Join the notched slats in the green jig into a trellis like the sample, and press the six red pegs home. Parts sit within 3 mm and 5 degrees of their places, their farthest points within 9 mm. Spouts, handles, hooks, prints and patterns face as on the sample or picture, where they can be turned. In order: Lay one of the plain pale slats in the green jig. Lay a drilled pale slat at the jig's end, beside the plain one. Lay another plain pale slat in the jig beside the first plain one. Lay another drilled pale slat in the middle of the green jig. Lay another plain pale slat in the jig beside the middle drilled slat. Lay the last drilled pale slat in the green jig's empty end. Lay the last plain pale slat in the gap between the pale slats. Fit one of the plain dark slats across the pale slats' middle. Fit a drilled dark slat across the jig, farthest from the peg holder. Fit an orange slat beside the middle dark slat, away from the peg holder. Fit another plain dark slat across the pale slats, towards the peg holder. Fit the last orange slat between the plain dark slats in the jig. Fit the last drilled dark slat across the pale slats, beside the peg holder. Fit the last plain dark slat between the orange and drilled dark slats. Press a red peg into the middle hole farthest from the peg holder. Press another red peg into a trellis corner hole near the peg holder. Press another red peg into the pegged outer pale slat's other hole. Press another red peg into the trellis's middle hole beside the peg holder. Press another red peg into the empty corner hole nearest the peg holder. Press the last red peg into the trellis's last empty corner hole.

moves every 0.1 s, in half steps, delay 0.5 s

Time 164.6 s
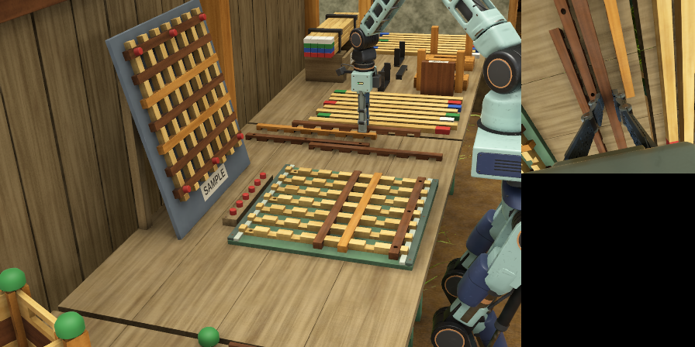C524 R572694767499600500534500594021e611562717

R458498429500464500500
R459498427500462500500
R458500429500464500500
R459500430499464502500
R458500429499464502500
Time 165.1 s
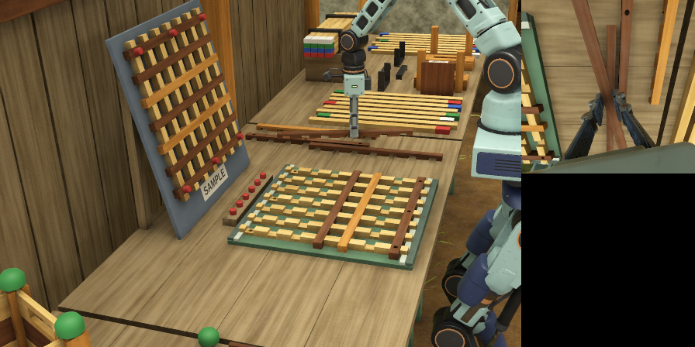C524 R561692749499600500503500600021e608558710

R459500430500464500500
R458500429500464500500
R458498429498464499500
R459498427497464501500
R459500427499464502500
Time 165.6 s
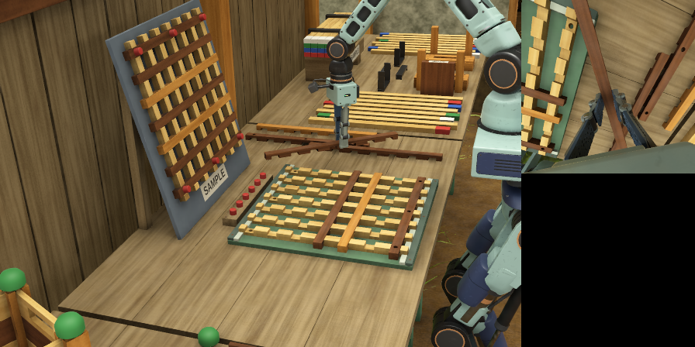C524 R549692729499600500468500595021e603557703

R458500429499462502500
R456500428500462500500
R456498428500464500500
R458498429500464500500
R458500429499464502500
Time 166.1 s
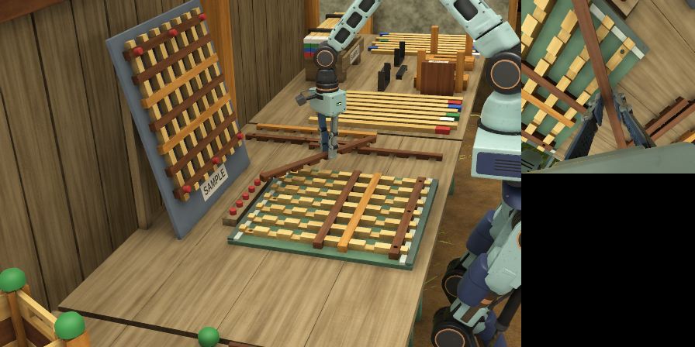C524 R538692709499600500438500578021e597558697

R457502426499466502500
R457508426499472502500
R457512426499478502500
R466520443500488500500
R479522467
